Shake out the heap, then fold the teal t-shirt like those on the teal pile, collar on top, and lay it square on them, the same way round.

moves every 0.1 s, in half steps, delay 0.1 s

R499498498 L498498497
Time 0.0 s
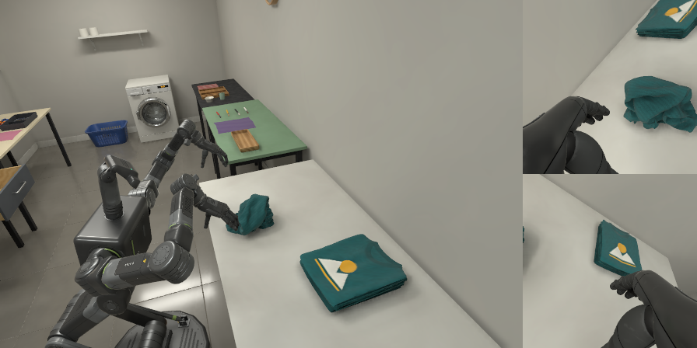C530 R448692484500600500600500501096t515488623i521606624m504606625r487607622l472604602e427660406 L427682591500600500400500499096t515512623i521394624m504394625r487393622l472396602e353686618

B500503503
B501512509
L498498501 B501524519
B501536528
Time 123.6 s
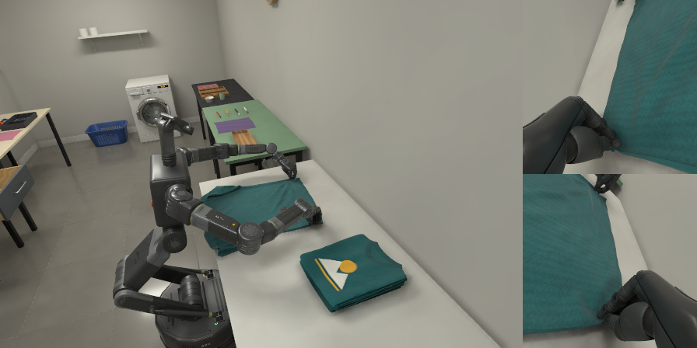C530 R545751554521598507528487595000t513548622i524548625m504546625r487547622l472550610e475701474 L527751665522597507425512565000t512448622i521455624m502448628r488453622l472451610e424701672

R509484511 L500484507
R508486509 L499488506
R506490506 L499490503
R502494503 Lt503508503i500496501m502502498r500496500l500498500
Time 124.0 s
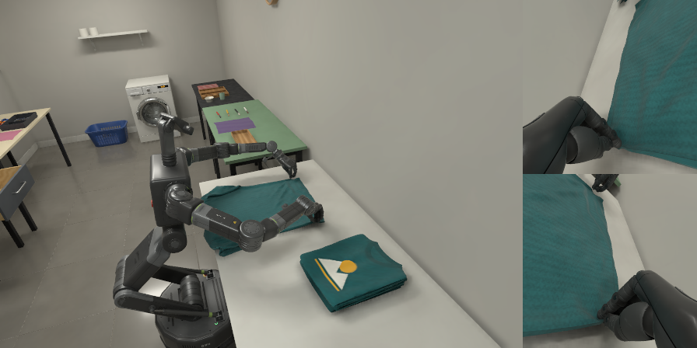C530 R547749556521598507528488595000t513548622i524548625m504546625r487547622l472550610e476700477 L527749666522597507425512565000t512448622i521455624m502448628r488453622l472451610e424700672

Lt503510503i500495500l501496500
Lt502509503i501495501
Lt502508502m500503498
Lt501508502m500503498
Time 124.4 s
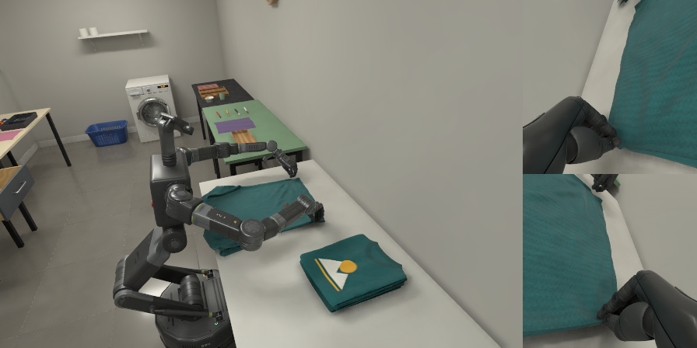C530 R548748557521598507528487595000t513548622i524548625m504546625r487547622l472550610e476700477 L528748666522597507425512565000t512449623i521453624m503446628r488450622l473448610e424699672

Li501496501
Lt501506501i502497501
hold
Lt500506501
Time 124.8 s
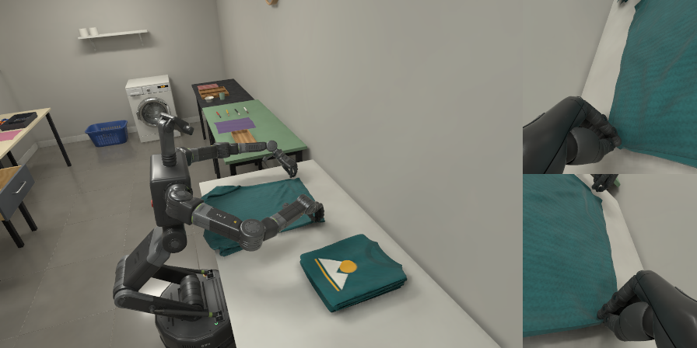C530 R548748557521598507528487595000t513548622i524548625m504546625r487547622l472550610e476700477 L528748666522597507425512565000t512450622i522453624m503446627r488449622l473447610e424699672

Lt500505501i501497501
Li501497501
Lt500504501
L498496494502500503500t499506501i502495502m499501499r500498500l499499500
L501494480507502507500t499517503i503487503m498490501r499491501l498490501
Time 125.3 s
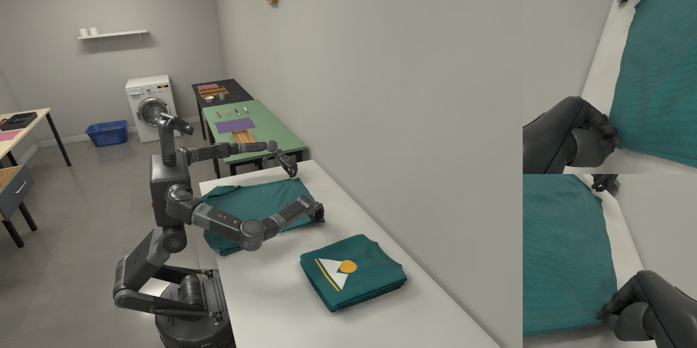C530 R548748557521598507528487595000t513548622i524548625m504546625r487547622l472550610e476700477 L528748666521597507425512565000t512451621i523453623m503447627r488449622l473447610e424699672

L505492471511504510500t499531504i503473504m499476503r500480501l497479501
L503494479t500534502i501472501m500473500r500477500l500474500
Lt501523500r501479499
Lt502511499i499489499m502492497r500488499l502490498
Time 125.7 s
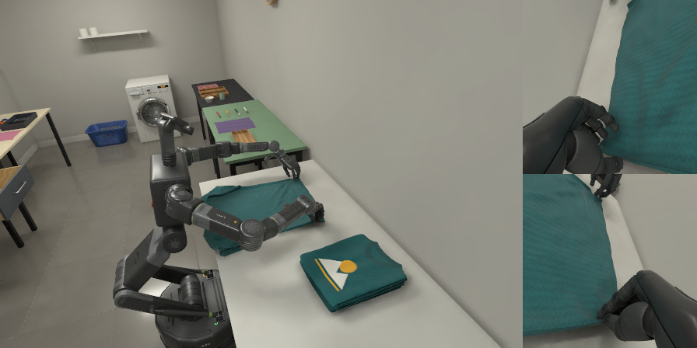C530 R548748557521598507528487595000t513548622i524548625m504546625r487547622l472550610e476700477 L528748662517598512426505567042t511481625i526426627m501423628r487428623l471424611e427697670

L496498500500500500500i497496499r500494499l501496499
L497498499
Lt501500500m501500499
Li499500500
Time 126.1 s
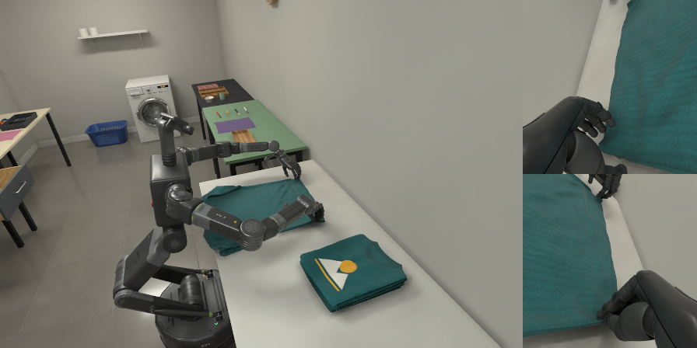C530 R548748557521598507528487595000t513548622i524548625m504546625r487547622l472550610e476700477 L528748663516598512426505567054t513488624i523419625m503419626r487420621l472417609e427697670

L497496499t501499500i499500500m501501500
hold
Lt501499500i499500500m500501500
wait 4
L497498499
L496500498
hold
L497498499
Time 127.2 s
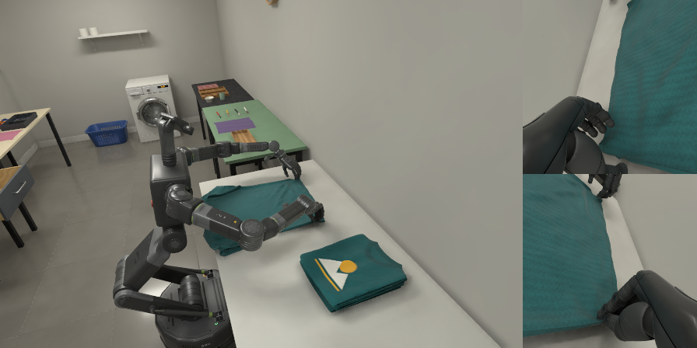C530 R548748557521598507528487595000t513548622i524548625m504546625r487547622l472550610e476700477 L528748662516598512426505567052t514487624i521419625m504420625r487419621l472417609e427697670

hold
hold
L499500498
L499504498
L498510497
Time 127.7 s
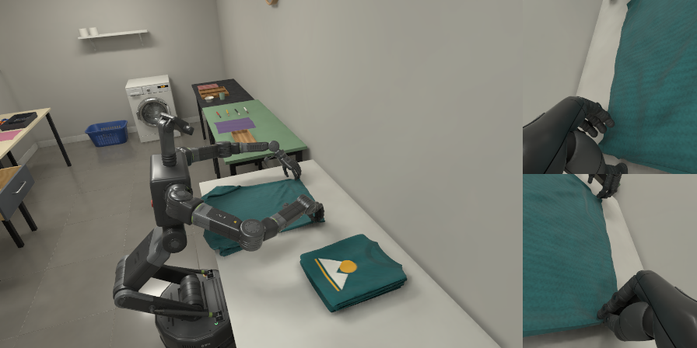C530 R548748557521598507528487595000t513548622i524548625m504546625r487547622l472550610e476700477 L528748662516598512426505567052t514487624i521419625m504420625r487419621l472417609e427697670

L498512497
L498514497
L498512497
L498510497
